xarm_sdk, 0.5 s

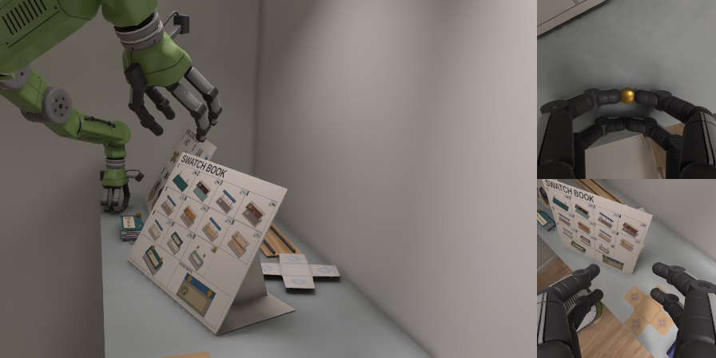R 553 -199 400, 33 52 -79, 84 -54 0, 63, tips 18 -40 147, 18 40 147, -18 40 147, -18 -40 147. L 287 637 -3, 0 0 -100, -17 -99 0, 12, tips 19 15 130, 18 -13 130, -18 -6 130, -18 6 130. Base. Camera 604 -985 496, 10 97 -22, 99 -9 6
right.set_servo_cartesian([553.0, -198.5, 400.0, -179.8, -37.6, 57.3])
right.set_gripper_position(427)
right.move_thumb(18.4, -39.7, 146.5)
right.move_index(18.4, 39.6, 146.8)
right.move_middle(-18.4, 39.7, 146.6)
right.move_ring(-18.4, -39.9, 146.7)
left.set_servo_cartesian([286.8, 637.2, -2.7, -179.8, 0.2, -9.7])
left.set_gripper_position(79)
left.move_thumb(18.5, 14.6, 130.2)
left.move_index(18.4, -13.1, 130.3)
left.move_middle(-18.4, -6.4, 130.0)
left.move_ring(-18.4, 5.7, 130.0)
base.move(0.0, 0.0, 0.0)

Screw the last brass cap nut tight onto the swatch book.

right.set_servo_cartesian([553.1, -198.4, 400.0, -179.8, -37.6, 57.3])
right.set_gripper_position(432)
right.move_thumb(18.4, -39.9, 146.5)
right.move_index(18.4, 40.4, 146.7)
right.move_middle(-18.4, 39.3, 146.2)
right.move_ring(-18.4, -39.3, 146.9)
left.set_servo_cartesian([287.7, 636.6, 13.4, -179.9, 0.3, -8.7])
left.set_gripper_position(0)
left.move_thumb(18.5, 11.3, 128.5)
left.move_index(18.4, -7.7, 128.5)
left.move_middle(-18.4, -2.1, 127.9)
left.move_ring(-18.4, 1.4, 127.9)
base.move(-0.1, 0.0, 0.0)
